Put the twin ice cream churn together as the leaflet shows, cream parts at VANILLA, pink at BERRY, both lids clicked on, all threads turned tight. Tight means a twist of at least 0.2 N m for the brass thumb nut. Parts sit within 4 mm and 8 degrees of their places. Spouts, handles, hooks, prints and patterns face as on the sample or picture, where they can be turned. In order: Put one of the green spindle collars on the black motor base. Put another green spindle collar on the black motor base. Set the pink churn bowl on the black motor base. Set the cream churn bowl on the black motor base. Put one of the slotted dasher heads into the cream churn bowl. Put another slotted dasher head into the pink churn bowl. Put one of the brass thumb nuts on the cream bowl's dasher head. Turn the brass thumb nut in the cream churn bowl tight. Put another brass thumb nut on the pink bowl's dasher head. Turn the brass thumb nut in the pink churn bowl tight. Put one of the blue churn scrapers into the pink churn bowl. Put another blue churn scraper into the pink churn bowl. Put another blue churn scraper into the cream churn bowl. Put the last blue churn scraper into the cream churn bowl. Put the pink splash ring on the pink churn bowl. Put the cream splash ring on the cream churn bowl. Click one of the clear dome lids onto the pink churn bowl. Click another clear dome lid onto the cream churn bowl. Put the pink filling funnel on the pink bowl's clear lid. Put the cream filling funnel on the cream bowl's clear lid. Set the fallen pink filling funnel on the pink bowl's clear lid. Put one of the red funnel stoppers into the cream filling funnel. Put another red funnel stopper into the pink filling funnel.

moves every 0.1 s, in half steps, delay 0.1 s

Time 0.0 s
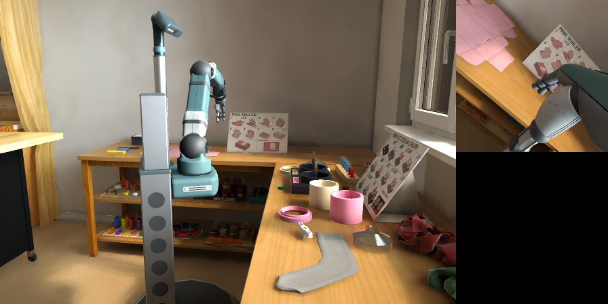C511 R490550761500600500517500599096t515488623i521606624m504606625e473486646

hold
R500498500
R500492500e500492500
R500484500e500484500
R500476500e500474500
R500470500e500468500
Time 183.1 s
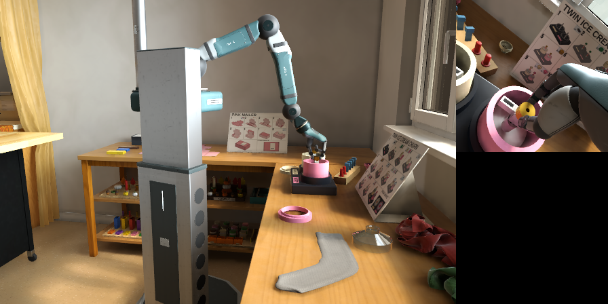C511 R599579633504599516597500476008t513531623i516563625m507544566e542443628

R497504492518526495500
R497504492518524495500t510541477m500501498
R495504490518524492500
R495504490518524492500
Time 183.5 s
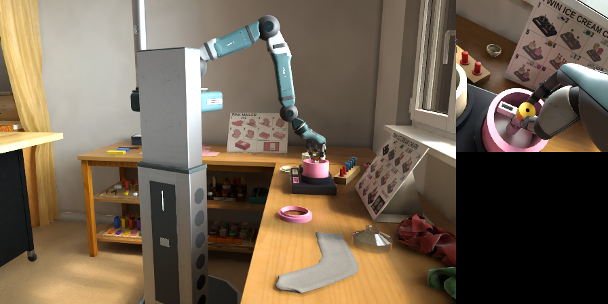C511 R598579633512595527592500460007t510532623i516563625m507545563e542444627

R495506490518522492500
R494506492517520491500
R494506492517520491500t514540478
R494506492514516491500
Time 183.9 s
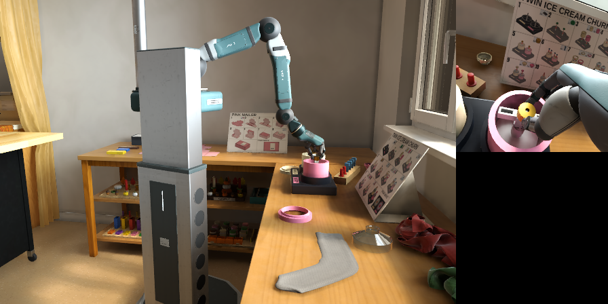C511 R598579633523590536585500447007t508532622i517564625m507545563e543446627

R495506493508510494500
Rt517539479i508458475
hold
hold
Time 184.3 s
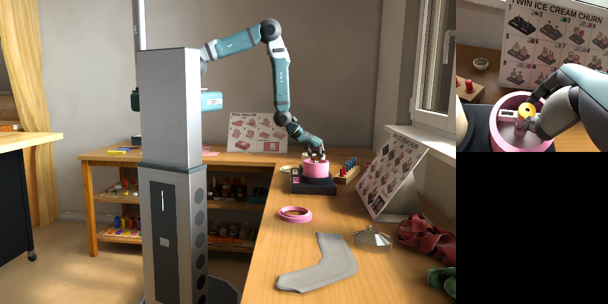C511 R598579633527588539583499444007t508533622i517564625m507545563e544447627

Rt519539479i507458475
Rt522539479
Rt522539479
hold
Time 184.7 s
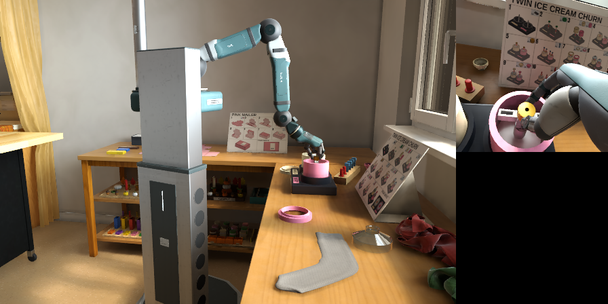C511 R598579633527588539583499444007t512532623i517564625m507545563e544447627

Rt520540478
hold
hold
hold
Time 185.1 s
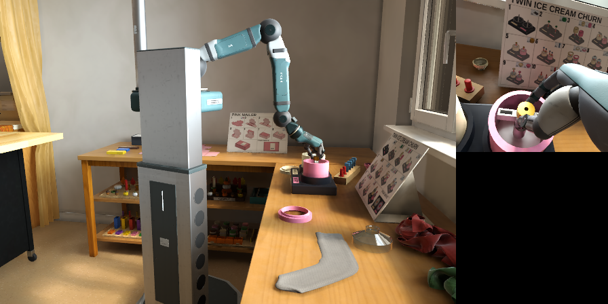C511 R598579633527588538583499444008t516531623i517564625m507545563e544447627

hold
Rt507522492i502476491
Rt499500500i500499500
Rt500498500i500502500
Rt501496500i501504500
Rt501488500i500510500m500499503
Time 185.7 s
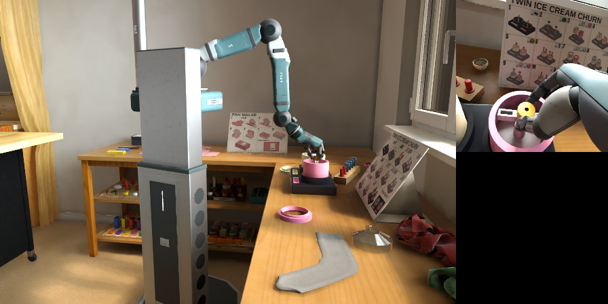C511 R598579633527588539583499444012t514529623i517567626m507545563e544448626

R500500497t501486501i499513500m500500506
Rt500490501i498508500m500500506
Rt500497501i498502500m500500506
Rm499499505
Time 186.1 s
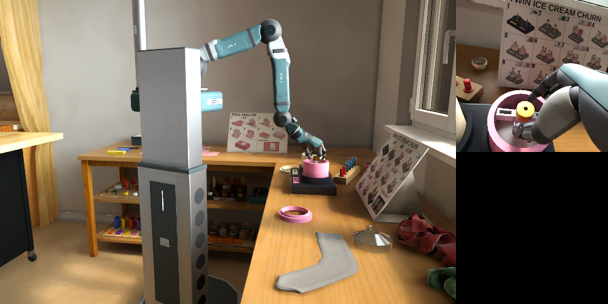C511 R598579632527588539582500443030t515516624i516578626m507544569e544448626

Rm499499504
R499488501m500500503
R496468504499498501500
R481454521497492500500m500500501
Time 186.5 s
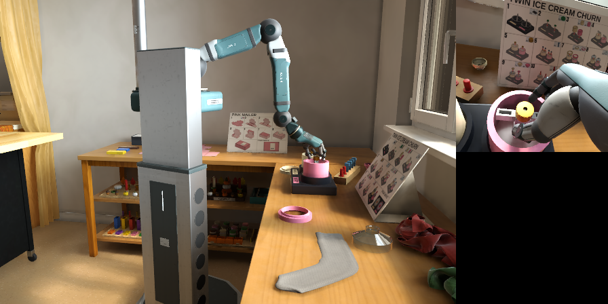C511 R598577632527588539583500443028t515517625i515576626m506544574e543445627

R463454544494486500500
R447464562493480502500
R433478574492474500500
R426490579492472500500
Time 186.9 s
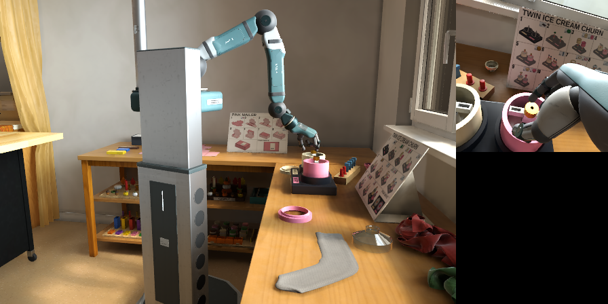C511 R589569642522590538589498454028t515517625i515576626m506543574e538436633

R423500579492470500500
R420508576492468500500
R417512574492468500500
R416514572492468500500
